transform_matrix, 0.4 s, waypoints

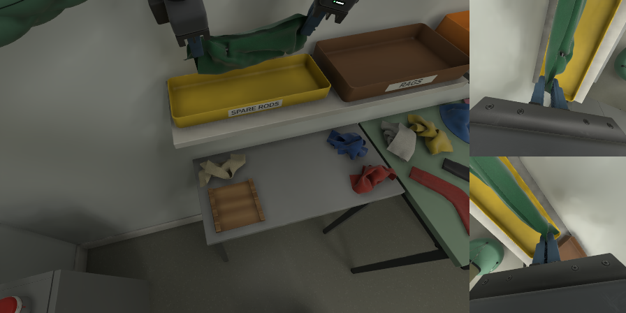R 813 -13 517, 39 8 -92, 87 -37 33, 2. L 806 206 517, 36 -6 -93, -93 -7 -36, 13. Base. Camera 417 211 748, 52 -9 -85, -21 -98 -3
right matrix: 0.319 0.866 0.386 0.813 0.925 -0.374 0.075 -0.013 0.209 0.333 -0.920 0.517; gripper: 0.002
left matrix: 0.038 -0.930 0.365 0.806 -0.996 -0.066 -0.065 0.206 0.084 -0.361 -0.929 0.517; gripper: 0.013
base: 0.000 0.000 0.000

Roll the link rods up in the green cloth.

right matrix: 0.320 0.869 0.378 0.818 0.926 -0.372 0.070 -0.010 0.201 0.327 -0.923 0.509; gripper: 0.001
left matrix: 0.039 -0.933 0.357 0.811 -0.996 -0.065 -0.061 0.209 0.080 -0.353 -0.932 0.509; gripper: 0.007
